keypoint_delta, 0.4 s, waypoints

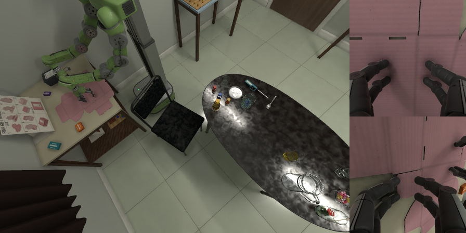R -1105 1065 760, 35 83 -43, 54 -55 -64, 26, tips 18 -21 147, 18 21 146, -18 21 146, -18 -24 147. L -927 1074 620, 0 100 0, -79 0 -61, 68, tips 19 40 147, 18 -43 146, -18 -42 146, -18 40 146. Base. Camera 1092, -12 93 34, 99 13 0

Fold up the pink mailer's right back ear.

R503482495504497496499501502t500500500i500500500m500500500r500506500 L501513502511499509489499492t500502500i500505501m500503501r500504502 B500500500
